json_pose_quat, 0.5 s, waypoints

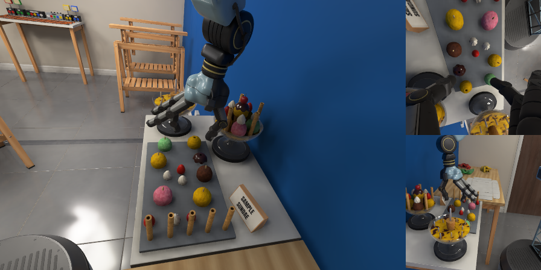R 727 -21 146, -14 8 -99, -87 47 16, 76, tips 0 -51 176, 30 122 159, 0 49 178, -30 125 157. Camera 508 -415 462, 44 68 -59, 88 -46 12
{"arm": {"position": [0.727, -0.021, 0.146], "rotation": [0.040, 0.508, -0.857, -0.072], "gripper": 0.076, "thumb": [0.000, -0.051, 0.176], "index": [0.030, 0.122, 0.159], "middle": [0.000, 0.049, 0.178], "ring": [-0.030, 0.125, 0.157]}}

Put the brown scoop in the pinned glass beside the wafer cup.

{"arm": {"position": [0.743, -0.097, 0.093], "rotation": [0.041, 0.503, -0.861, -0.067], "gripper": 0.077, "index": [0.030, 0.126, 0.156], "ring": [-0.030, 0.126, 0.156]}}
